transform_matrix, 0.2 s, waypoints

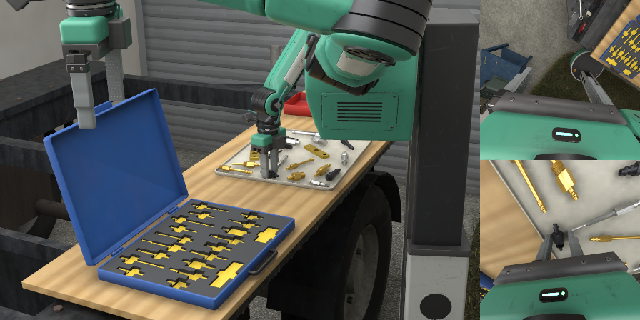R 292 -493 23, -1 0 -100, -51 -86 0, 32. L 389 559 550, 0 0 -100, 0 -100 0, 110. Base. Camera 64 1437 827, 15 -92 -37, -99 -15 -4
right matrix: 0.862 -0.507 -0.008 0.292 -0.507 -0.862 0.004 -0.493 -0.008 0.001 -1.000 0.023; gripper: 0.032
left matrix: 1.000 0.000 -0.002 0.389 0.000 -1.000 -0.001 0.559 -0.002 0.001 -1.000 0.550; gripper: 0.110
base: 0.000 0.000 0.000

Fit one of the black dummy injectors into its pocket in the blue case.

right matrix: 0.861 -0.509 -0.008 0.292 -0.509 -0.861 0.004 -0.493 -0.009 0.001 -1.000 0.023; gripper: 0.000
left matrix: 1.000 0.000 -0.001 0.389 0.000 -1.000 -0.001 0.559 -0.001 0.001 -1.000 0.550
